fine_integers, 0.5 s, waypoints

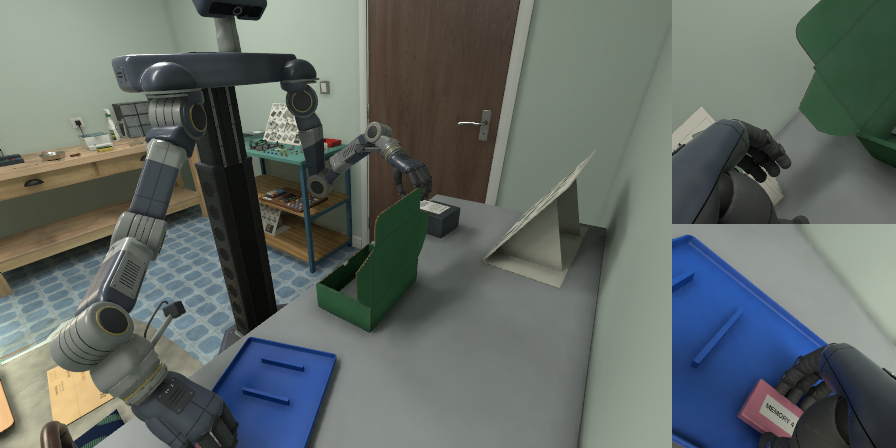R 532 -500 801, 0 0 -100, 92 39 0, 36, tips 16 22 124, 21 73 125, 4 72 125, -13 72 122, -28 69 110. L 499 207 958, 32 -12 -94, -87 34 -34, 47, tips 15 -16 124, 21 -78 125, 4 -78 126, -12 -78 121, -27 -80 109. Base. Camera 883 -583 1305, -58 68 -44, 77 63 -5
53233,-49993,80084,-17334,-26156,16,3599,1612,2165,12426,2132,7282,12540,424,7247,12535,-1268,7165,12185,-2770,6905,10961,49891,20716,95818,-16436,23986,-4214,4725,1459,-1555,12447,2059,-7780,12506,392,-7780,12554,-1218,-7844,12127,-2707,-7981,10937,0,0,0

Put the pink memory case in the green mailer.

53087,-43894,86951,-17990,-25768,-17,2097,1718,5357,11401,2070,5441,12029,459,6302,12285,-1212,6696,12091,-2763,6888,10959,49872,20731,95833,-16437,23985,-4221,4706,1467,-1562,12447,2093,-7827,12499,390,-7773,12558,-1215,-7853,12125,-2713,-7996,10936,-1,-2,-1
